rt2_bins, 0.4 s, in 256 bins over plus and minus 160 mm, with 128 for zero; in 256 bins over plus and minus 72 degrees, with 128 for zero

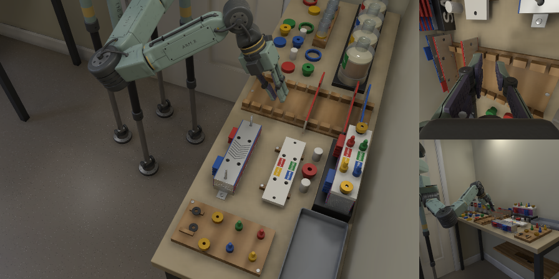R 693 -3 108, 46 22 -86, -77 -38 -51, 20. Base. Camera 1169 -644 889, -48 40 -78, 65 76 -1

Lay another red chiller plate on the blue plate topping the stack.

0 142 195 128 115 152 126 212 128 128 128
